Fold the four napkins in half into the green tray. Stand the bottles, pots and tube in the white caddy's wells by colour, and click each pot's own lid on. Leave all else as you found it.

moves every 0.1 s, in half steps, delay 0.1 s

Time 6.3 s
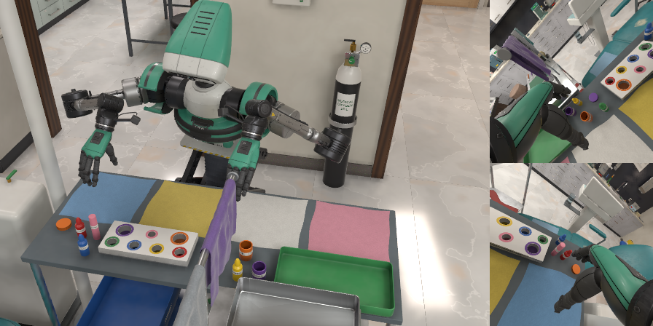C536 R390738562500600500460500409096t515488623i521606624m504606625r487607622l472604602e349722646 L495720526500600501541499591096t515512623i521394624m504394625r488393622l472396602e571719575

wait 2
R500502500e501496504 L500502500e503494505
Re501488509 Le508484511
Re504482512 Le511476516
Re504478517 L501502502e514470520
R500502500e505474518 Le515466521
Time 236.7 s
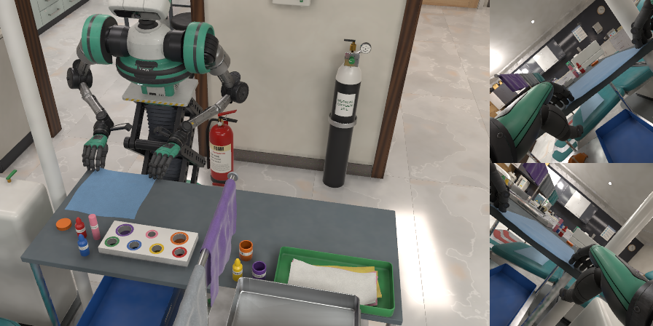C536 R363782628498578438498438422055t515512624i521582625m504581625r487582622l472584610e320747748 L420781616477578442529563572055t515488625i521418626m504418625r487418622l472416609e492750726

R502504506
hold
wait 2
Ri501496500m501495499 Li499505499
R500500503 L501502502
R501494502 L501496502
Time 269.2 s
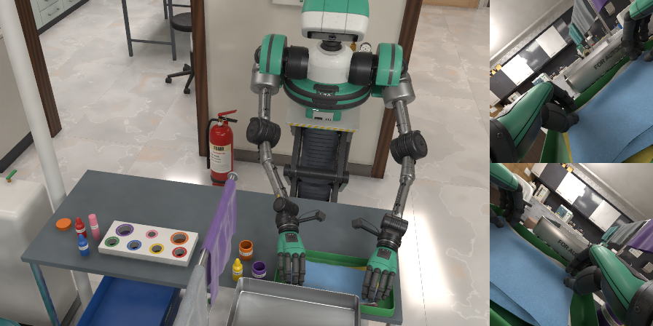C536 R538771480502582443504443418008t515535624i521558625m504558625r487559622l472561609e518730609 L584771468475582448536557574008t515465624i521441626m504442625r487441622l472439609e638730587

R500470503m500501500l500501500 L501476502
R500460507 L502470503
R504460512503502500500t500497500i500503500m500503500r500503500l500503500 L502468506t500501500i500499500m500499500r500499500l500499500
R507456520506502501500e468504510 L501464512502500499500
R509456530507504500500i500503500m500502500r500503500e465506512 L503462518503498498500t500503500i500498500m500497500r500497500l500498500
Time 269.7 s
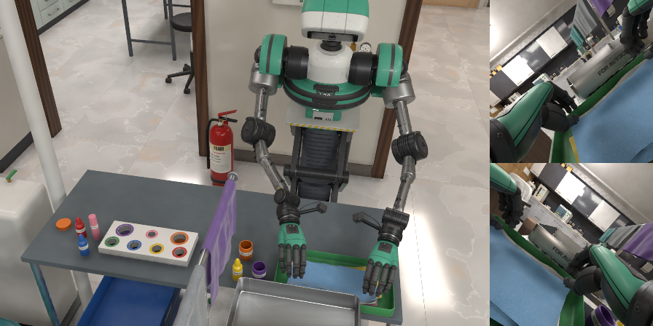C536 R538763482502583444503444418011t515534624i521559625m504560625r487560622l472563609e513731610 L584765469475582449536557574009t515465624i521441626m504441625r487440622l472438609e639732588

R509456540512504499500t500495500i500505500m500504500r500504500l500504500e464508515 L504462527507496495500t500504500i500497500m500497500r500497500l500497500
R509456545514504500500t500497500i500503500m500503500r500503500l500503500 L506460533508496497500t500503500
R502458548514504500500t500494500i500506500m500506500r500506500l500506500 L509462538509496496500t500504500i500495500m500496500r500496500l500496500
R493462549514504500500t500497500i500502500m500503500r500503500l500502500 L513466540511496495500t500502500i500497500m500497500r500497500l500498500
R481464553516504501500t500494500i500506500m500506500r500506500l500506500 L517470542511496495500t500505500i500495500m500495500r500495500l500495500
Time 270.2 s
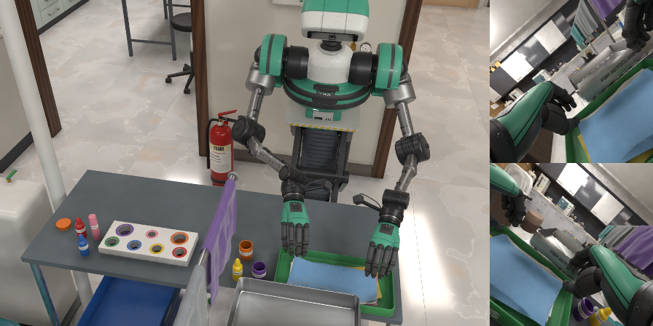C536 R540753492500587451500451413021t515529624i521565625m504565625r487566622l472568609e505733614 L586756476478585453535552578017t515469624i521437626m504437625r487437622l472434609e644736592

R470464558517504500500t500498500i500502500m500502500r500502500l500502500 L518472543514496495500t500503500i500498500m500498500r500498500l500498500
R462464564519504499500t500493500i500507500m500506500r500506500l500507500 L522474548514496495500t501506500i500494500m500494500r500494500l500494500
R455468568519504499500t500497500i500502500m500502500r500502500l500502500 L524476552515496494500t501502500i500498500m500498500r500498500l500498500
R452474568517504500500t500493500i500507500m500507500r500507500l500507500 L528480554515496494500t500506500i500494500m500494500r500494500l500494500
R452480568516506499500t500498500i500502500m500502500r500502500l500502500 L528480554515498494500t500502500i500498500m500498500r500498500l500498500
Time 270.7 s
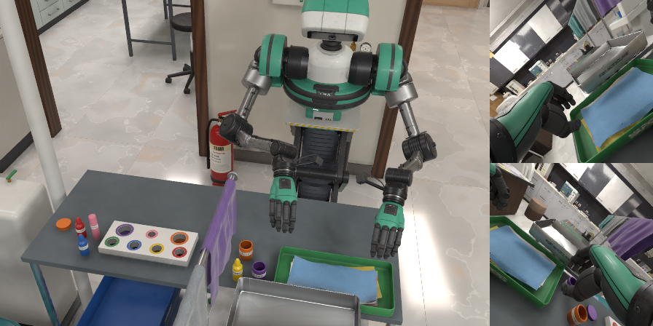C536 R532744508498593464497464407036t515521624i521572625m504572625r487573622l472575609e494734619 L591749489484591462534541584030t515476624i521430626m504430625r487430622l472428609e651738596

R454486567516506499500t500493500i500507500m500507500r500507500l500507500e455496529 L526486555515498494500t500507500i500493500m500493500r500493500l501493500
R455490565516506499500t500498500i500502500m500502500r500502500l500502500 L526488555515496494500t500502500i500498500m500498500r500498500l501498500
R456492563516506499500t500493500i500506500m500507500r500506500l501506500 L527490552517494493500t500507500i500494500m500494500r500494500l500494500
R456492560515506497500t501498500i500502500m500502500r500502500l501501500 L527490549515494494500t500502500i500499500m500498500r500498500l500498500
R458494559513506498500t501494500i500506500m500506500r500506500l501504500 L528494547517494496500t500507500i500494500m500493500r500493500l500494500
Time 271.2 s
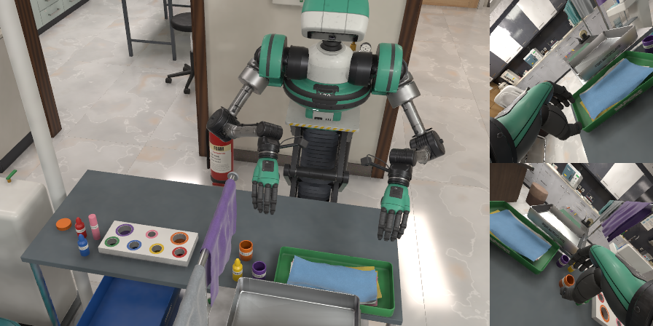C536 R519741528498598479491478403052t514514624i521580625m504580625r487581622l472583610e482733628 L599745505491596475532527591045t515483624i521423626m504423625r487422622l472420610e659738600

R459496556512506499500t500498500i500502500m500502500r500502500l500502500 L528496547515494497500t500502500i500498500m500498500r500498500l500498500
R460496555512508499500t500494500i500505500m500505500r500505500l500506499 L527494542514494495500t500507500i500493500m500494500r500494500l500494500
R461496552512508499500t500498500i500502500m500502500r500502500l500502500 L528496539512494496500t500502500i500498500m500499500r500499500l500499500
R463496548510506498500t500495500i500505500m500505500r500505500l500504499 L527496535512494496500t500507500i500494500m500494500r500494499l500494499
R465498544509506499500t500498500i500502500m500502500r500502500l500502500 L526498533512492496500t500502500i500498500m500498500r500498499l500498500
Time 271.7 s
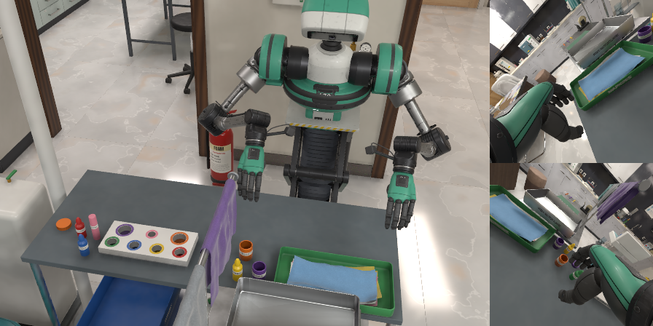C536 R509739543498599488485488402062t515508624i521585625m504586625r487586622l473588609e474733637 L607744517495599485527515595057t515489624i521417626m504417625r487417622l472415610e665738603

R467498540507506500500t500496500i500504500m500504500r500504499 L523496530510492498500t500506500i500494500m500494500r500494500l500495499
R471498535507506500500m500502500l500502500 L522498528510494498500t500502500i500498500m500498500r500498500l500499500
R476498532506504498500t500497500i500503500m500503500r500503500l500502499 L520498525508496497500t500505500i500496500m500495500r500496500l500496499
R478500528504504499500 L517500520506496498500m500497500
R487500516m500501500 L508500511
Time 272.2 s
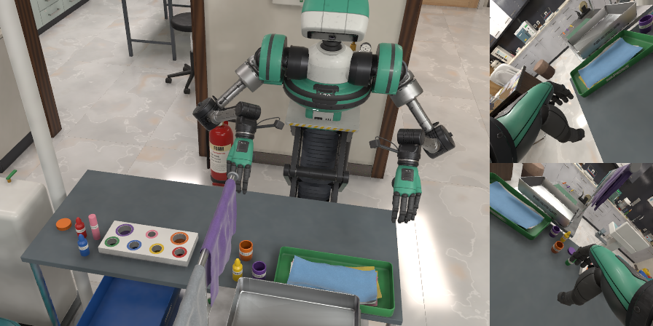C536 R501739553499600494480494402072t515504625i521590625m504590625r487591622l473590609e469732645 L613743524498600493521507597070t515496624i521411626m504410626r487410621l472408608e670737606

R495498506502500499500
hold
hold
hold
Lt500502500i500497500m500499500r501501500
Lt500506500i501492500m501495500r501516497l501507502
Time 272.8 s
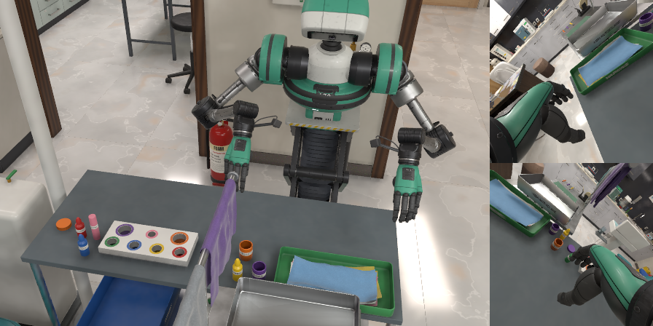C536 R500739554499600495480495402073t515503625i521591625m504591625r487592622l473589609e468731647 L614743525499600494521506598073t515497624i521410626m504409625r487409621l472408608e670737607

Lt500511500i502491500m502490500r501542479l504532499
Lt501512499i502491499m502487500r502544459l507551477
Li501492499m502490500r502528452l505540455
Li501495499r502509469l502516458
Ll499499479
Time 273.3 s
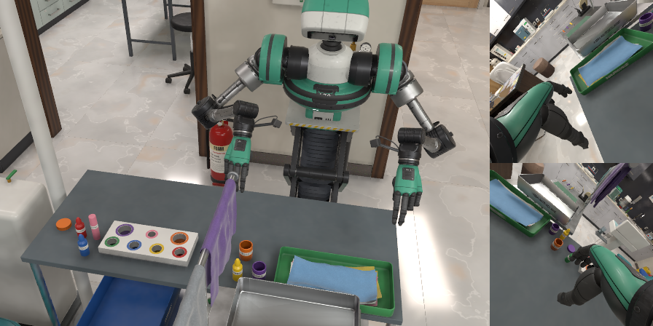C536 R500739554499600495480495402073t515503625i521591625m504591625r487592622l473589609e468731647 L614743525499600494521506598096t515511623i523395624m506395626r490460573l479463575e670737607

Lt500501500r500499497l500498493
Lr500500498l500499497
Rt500498500i500502501m500501500r501498500 Lr500500499
Rt500494500i501507501m501505500r501484497l500498501 Ll500500498
R500500500t500489499i502508500m502510500r501462482l503469498
Rt500488499i502509499m502513500r502455459l506450477 Ll501500499
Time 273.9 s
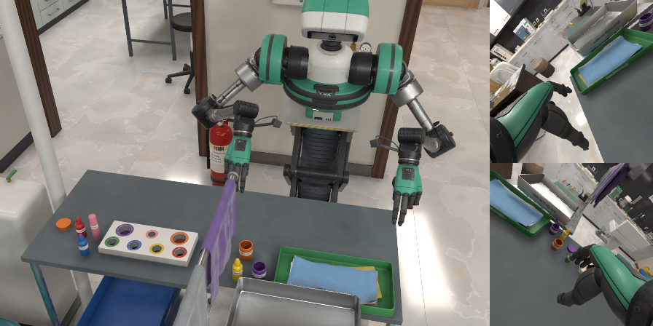C536 R500739554499600495480495402078t515500625i522594626m504593625r488586621l473588609e468731647 L614743525499600494521506598096t515512623i524394624m507394626r490460566l478461561e670737607

Rt500491499i501508499m501510500r502470451l505460456
Rl502484458
Rl500501476
Rr500500497l500501493
Rr500500499l501500498
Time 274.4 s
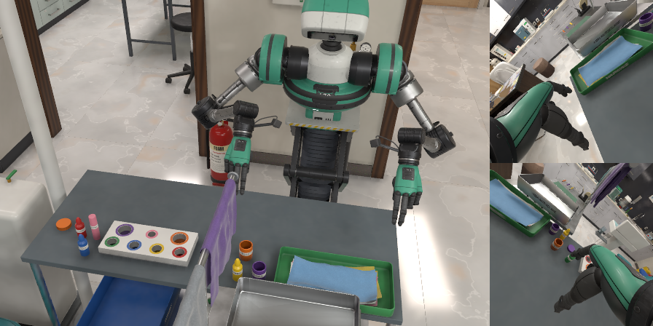C536 R500739554499600495480495402096t515488623i523604625m506606625r490540568l479538563e468731647 L614743525499600494521506598096t515512623i524394624m507394626r490460566l479461560e670737607

Rr500500499l500500498 B501496500
Rl500500498 B502488500
B504479500
B505471500
B507462499
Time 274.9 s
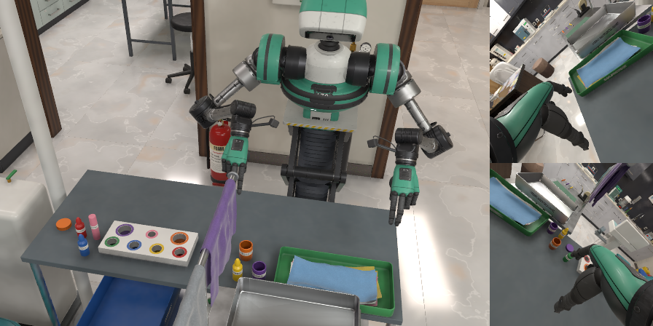C536 R496739554499600495480495402096t515488623i523604625m506606625r490540566l478539560e463731647 L610743525498600494521506598096t515512623i524394624m507394626r490460566l479461560e666737607

B508455499
B509448500
B510443500
B511437500
B512434499
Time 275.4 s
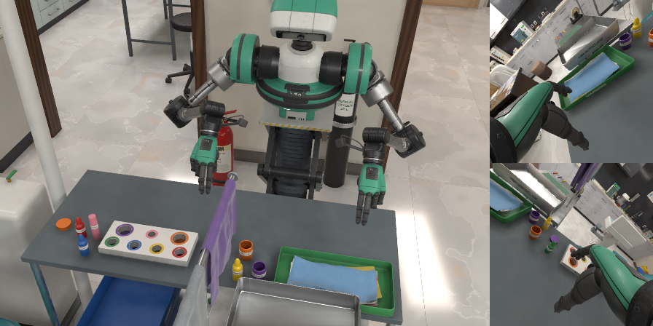C536 R474739555499600495480495402096t515488623i523604625m506606625r490540566l478539560e438731648 L587743526498600494521506598096t515512623i524394624m507394626r490460566l479461560e641737607

B512430499
B513429499
B513428500
B513429500
B512431499
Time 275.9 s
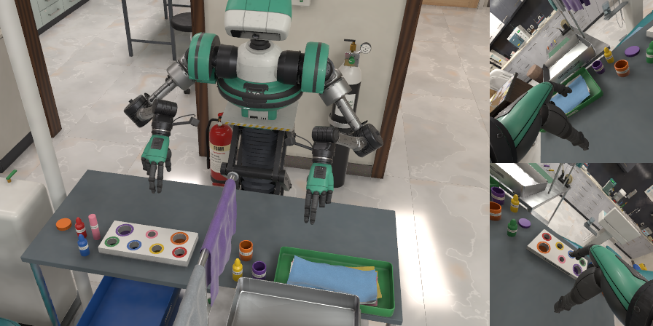C536 R433739556499600495480495402096t515488623i523604625m506606625r490540566l478539560e401731649 L546743527499600494521506598096t515512623i524394624m507394626r490460566l479461560e603737608

B511434499
B511438500
B510443500
B509449499
B508455499
